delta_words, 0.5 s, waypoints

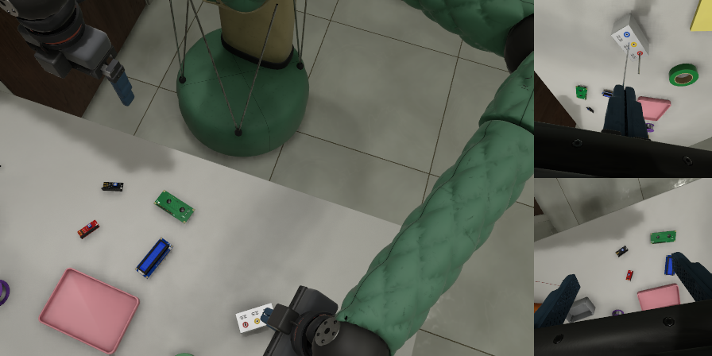R -263 598 388, 0 100 0, 90 0 -44, 110. L 10 747 51, -43 87 24, -49 0 -87, 0. Camera 903, 1 93 36, 100 -1 0

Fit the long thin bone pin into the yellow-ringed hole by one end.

R right 0 L left 10 down 7 near 5 close 1
